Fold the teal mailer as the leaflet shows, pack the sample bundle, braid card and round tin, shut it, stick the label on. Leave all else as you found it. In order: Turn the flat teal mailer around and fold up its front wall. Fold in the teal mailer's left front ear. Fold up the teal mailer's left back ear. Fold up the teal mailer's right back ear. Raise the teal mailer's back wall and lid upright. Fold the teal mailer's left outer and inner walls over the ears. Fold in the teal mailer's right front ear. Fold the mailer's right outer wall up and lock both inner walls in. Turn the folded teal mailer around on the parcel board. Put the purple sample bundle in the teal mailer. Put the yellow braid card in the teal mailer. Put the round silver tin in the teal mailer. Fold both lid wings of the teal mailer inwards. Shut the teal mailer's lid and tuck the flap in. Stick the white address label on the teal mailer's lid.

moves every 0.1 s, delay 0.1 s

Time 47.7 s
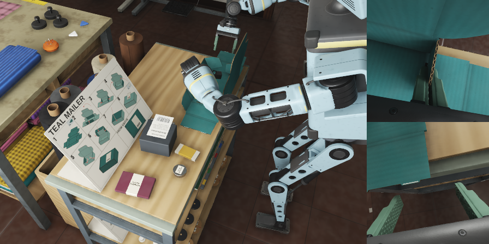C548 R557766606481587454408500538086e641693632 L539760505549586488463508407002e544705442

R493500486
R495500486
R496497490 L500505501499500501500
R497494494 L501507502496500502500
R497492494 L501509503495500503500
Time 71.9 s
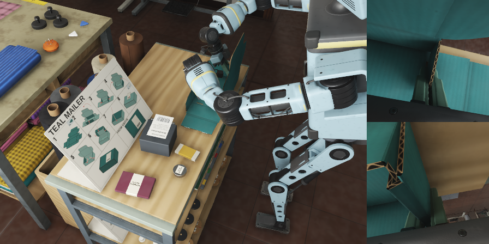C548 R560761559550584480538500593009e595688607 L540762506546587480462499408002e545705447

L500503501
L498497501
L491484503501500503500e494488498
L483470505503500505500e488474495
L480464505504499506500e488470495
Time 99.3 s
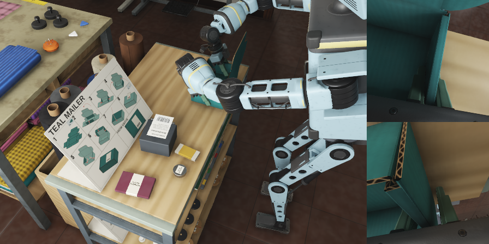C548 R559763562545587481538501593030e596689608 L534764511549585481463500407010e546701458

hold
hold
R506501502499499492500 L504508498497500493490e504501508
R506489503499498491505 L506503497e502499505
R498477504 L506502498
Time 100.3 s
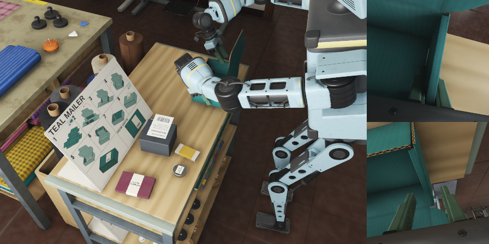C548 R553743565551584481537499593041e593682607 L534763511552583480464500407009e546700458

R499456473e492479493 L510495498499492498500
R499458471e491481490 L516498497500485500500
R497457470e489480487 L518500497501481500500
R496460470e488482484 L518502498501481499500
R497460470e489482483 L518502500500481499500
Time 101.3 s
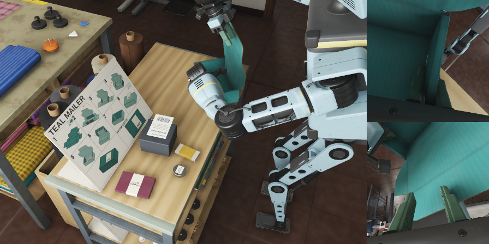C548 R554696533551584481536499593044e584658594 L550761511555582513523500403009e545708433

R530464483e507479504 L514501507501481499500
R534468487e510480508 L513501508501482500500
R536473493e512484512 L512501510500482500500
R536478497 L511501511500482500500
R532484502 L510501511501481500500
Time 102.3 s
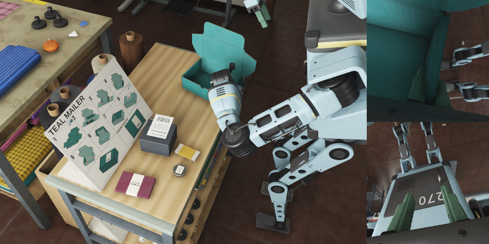C548 R584675531551584481536499593044e594645605 L561761523533582546582499442009e551716421

R500507510500500500500 L503500515500481500500
R500503503 L501500516500482500500
L499500516500482501500
L498501516500481501500
L496500517501481501500
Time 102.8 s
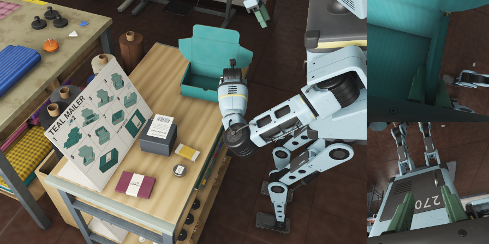C548 R584677534551584481536499593044e597648608 L561761532515582555597499475009e553720424

L494500517501481500500
L493500516500481500500
L492500516500481501500
L490500516500481501500
L489500516500482500500
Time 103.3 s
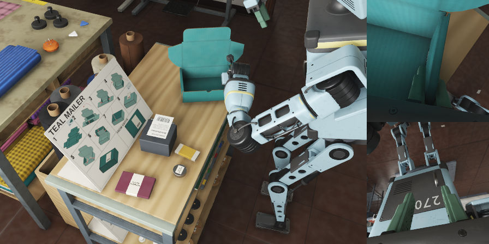C548 R584677534551584481536499593044e597648608 L557761541494582557599499512009e558726432

L487501515500482500500
L486500514500481501500
L485500514500481501500
L483500513500481501500
L482500512499481501500e506499523
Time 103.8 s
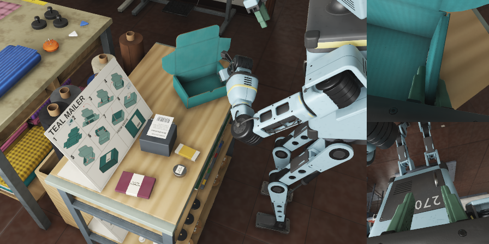C548 R584677534551584481536499593044e597648608 L550761549474582551589499546009e563730444

L481500511499481501500e505497524
L480499511500482501500e506497523
L479500509500482500500e506497523
L477500508500481500500e505496523
L477500507500481501500e505494524
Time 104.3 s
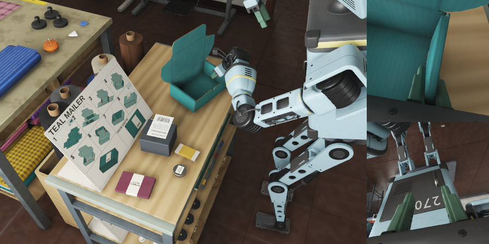C548 R584677534551584481536499593044e597648608 L538761554458582538566499575009e566729456

L476499506500481501500e505492523
L475499505500481501500e504490524
L475501503499481501500
L476499502499483501500
L486499501500490500500
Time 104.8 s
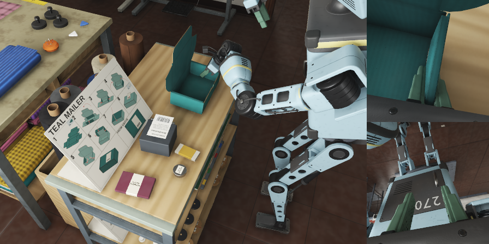C548 R584677534551584481536499593044e597648608 L525762557447582520535500594009e569725470

hold
L500500499
hold
L500500500499500501500
hold
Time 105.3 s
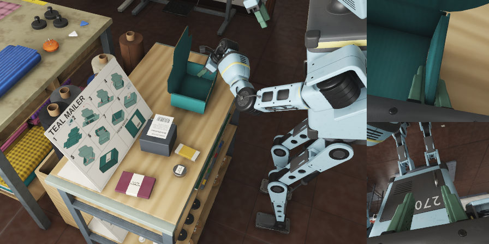C548 R584677534551584481536499593044e597648608 L523761557446582517530500596009e569723473

B502498499
B507492494
B513483487
B519476481
B522472478
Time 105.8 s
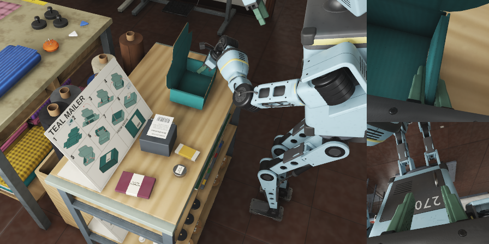C548 R583677541551584480539499592044e597648613 L522761566446582518532500595009e567723479

B521473479
B518477482
B512485488
B505494495
hold
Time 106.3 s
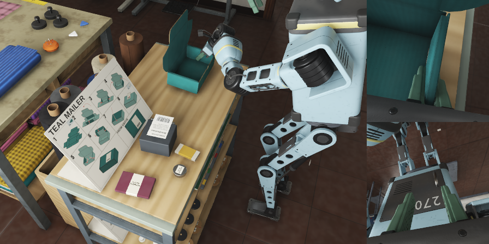C548 R581677561549584476545500589044e601648632 L522762589447582521538501592009e561723500

hold
hold
hold
hold
hold
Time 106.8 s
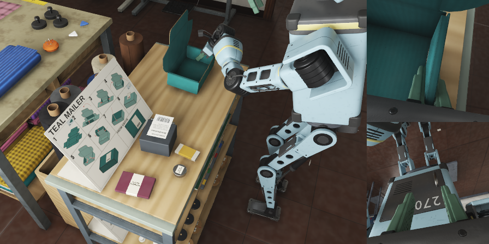C548 R581677560549584476545499590044e600648632 L522762588447582521538500592009e561723500

hold
hold
hold
L500499502
L500498502
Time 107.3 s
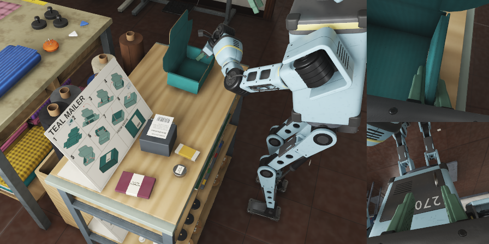C548 R581677560549584476545499589044e600648632 L522762588447582521538500592009e561723500

L500503501
L500509500500500500521
L500507500
hold
L501504500
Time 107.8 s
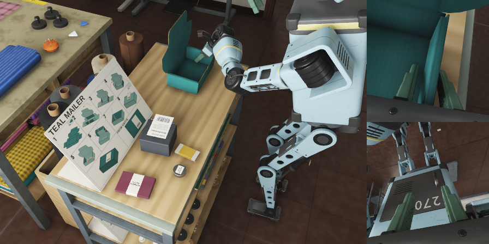C548 R581677560549584476545499589044e600648632 L522763589447582522538500592030e561723501

hold
hold
L501485500501500501505
L500466500501500501510
L499456500
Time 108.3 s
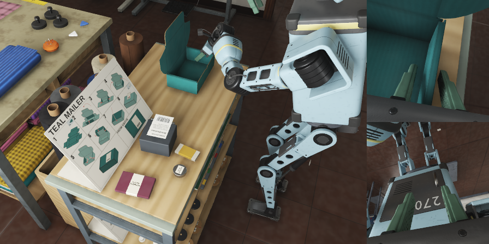C548 R581677560549584476545499589044e600648632 L522758589448582522538499592040e561723500

L498458496500499501504
L493470480499499500500e485495488
L487481463499499498504
L484486453499499498500
L484488451499499498504
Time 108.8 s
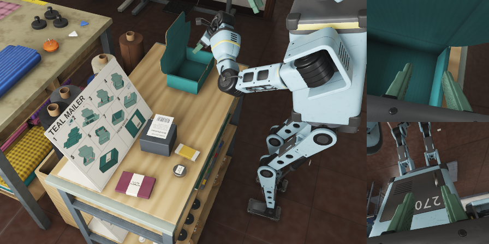C548 R581677560549584476545499589044e601648632 L518741578448583521537499593048e554720495

L485490452499499498500
L485492452499499498504e487505463
L485494452499499498500e488504462
L486495451499498498504e491504461
L487498449498498497500
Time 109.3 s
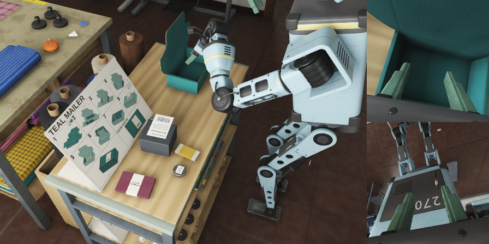C548 R581677560549584476545499589044e601648632 L510735551451585520536499593060e547724474

L487499450499499498504
L487501451499499498500
L487502451499499498504
L486503450499499498500
L486504450499499498504e503496455
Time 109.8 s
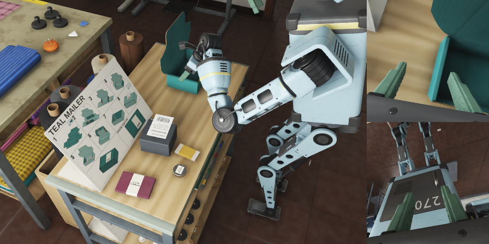C548 R581677560549584476545499589044e601648632 L504735523453587518534499594068e546726451

L486504450499499498500
L486503451499499498504
L485503450499499498500
L484503451499499498503
L483502451499498498500
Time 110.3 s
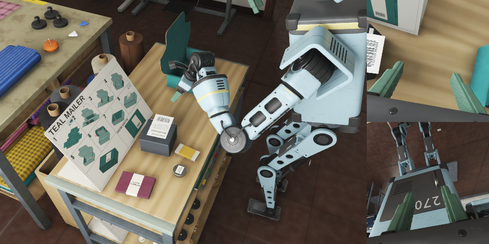C548 R581677560549584476545499589044e600648632 L496737495456589516532499595079e550723427

L483502451499498498504
L483501451499499498500
L482501451499499498504
L482501452499499498500
L482502453499499498504
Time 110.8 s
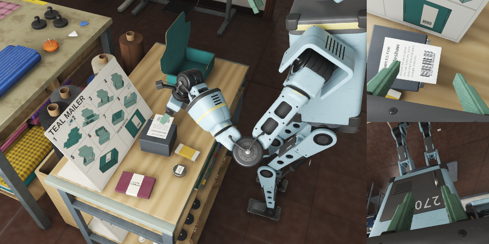C548 R581677560549584476545499589044e600648632 L487737468459590513530500595087e556715408

L482503453499499498500
L483504452499499498504
L484505452499499498500
L484507452499498498504
L485509453499499498500
